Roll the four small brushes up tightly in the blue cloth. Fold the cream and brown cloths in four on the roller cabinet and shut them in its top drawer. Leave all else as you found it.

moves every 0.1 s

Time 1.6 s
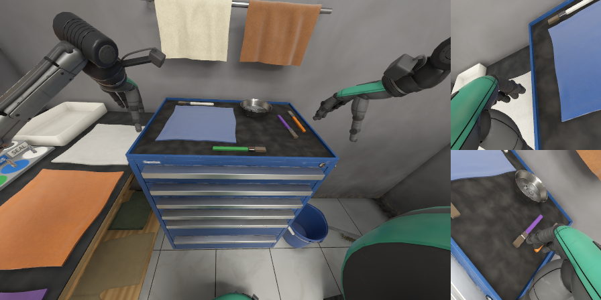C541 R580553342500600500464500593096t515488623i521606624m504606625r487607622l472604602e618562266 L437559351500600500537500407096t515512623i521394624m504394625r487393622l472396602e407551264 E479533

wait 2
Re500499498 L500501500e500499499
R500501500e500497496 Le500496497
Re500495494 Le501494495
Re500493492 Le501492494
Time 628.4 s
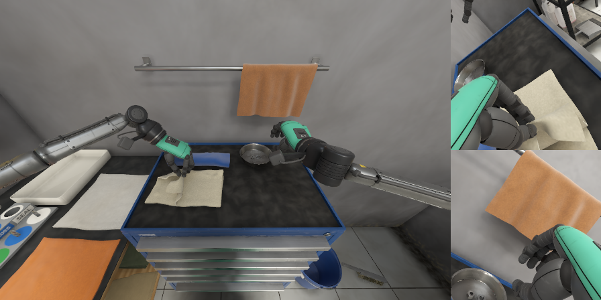C538 R544572355488576564500435576024t515528624i521566626m504567625r488566621l472568610e621551258 L463596339500600491400500500000t513464625i517448626m504449625r487453622l472451610e392553279 E500536

R517498500 L514502500
R517499500 L514503499
R517499500 L513504499
R516499501 L513504500
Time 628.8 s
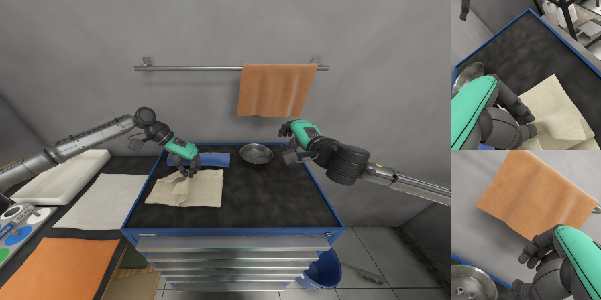C538 R550571355488576564500435576024t515528624i521566626m504567625r488566621l472568610e624548252 L468597339500600491400500500000t513464625i517448626m504449625r487453622l472451610e394553281 E500536

R516498501 L513504500
R517498500 L511505500
R517498500 L510506500
R517498500 L510506500
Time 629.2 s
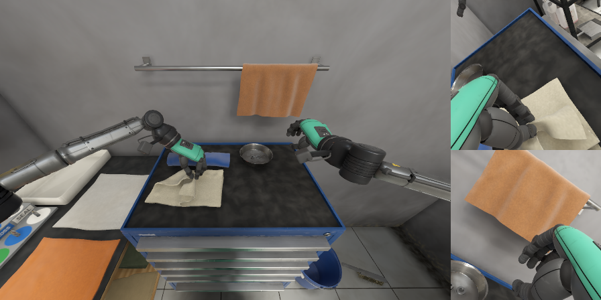C538 R557570355488576564500435576024t515528624i521566626m504567625r488566621l472568610e626545247 L473599339500600491400500500000t513464625i517448626m504449625r487453622l472451610e396554283 E500536

R517498501 L510506499
R517498501 L509507499
R516499500 L509507500
R516499500 L509507500
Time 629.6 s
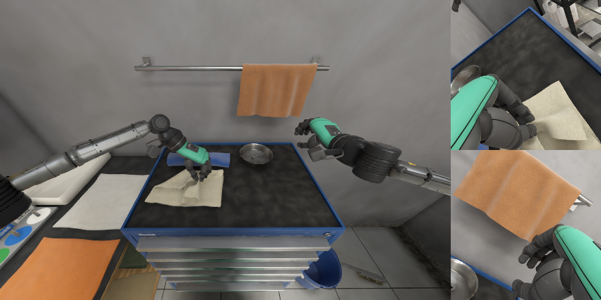C538 R564570355488576564500435576024t515528624i521566626m504567625r488566621l472568610e627543242 L477602339500600491400500500000t513464625i517448626m504449625r487453622l472451610e398555284 E500536

R515499500 L509506500
R511499500 L506504500
hold
L500500500
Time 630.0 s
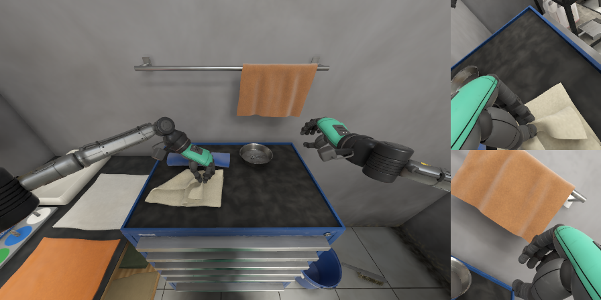C538 R568569355488576564500435576024t515528624i521566626m504567625r488566621l472568610e627541239 L479604339500600491400500500000t513464625i517448626m504449625r487453622l472451610e400556285 E500536

hold
hold
hold
L494495500
L489491500
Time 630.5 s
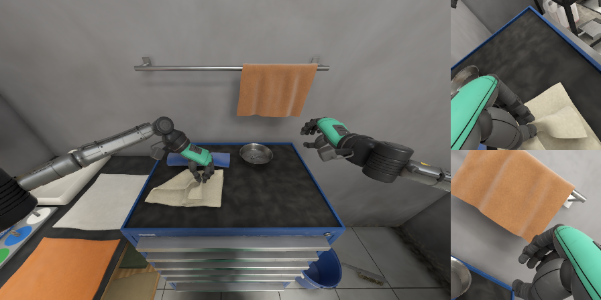C538 R568570355488576564500435576024t515528624i521566626m504567625r488566621l472568610e627541239 L478603339500600492400500500000t513464625i517448626m504449625r487453622l472451610e399556285 E500536

L486489500
L487490499
L486490499
L486491500499501500500
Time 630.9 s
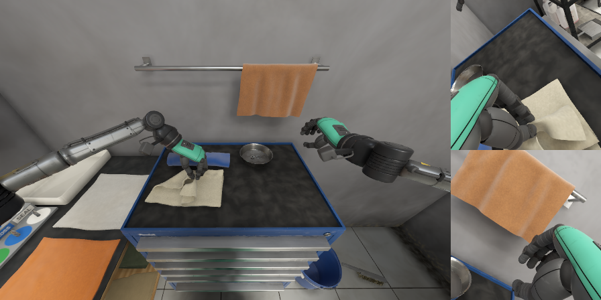C538 R568569355488576564500435576024t515528624i521566626m504567625r488566621l472568610e627541240 L473599339500600492400500500000t513464625i517448626m504449625r487453622l472451610e396555283 E500536

L485492500e493493496
L485493500
L484494500
L484495500
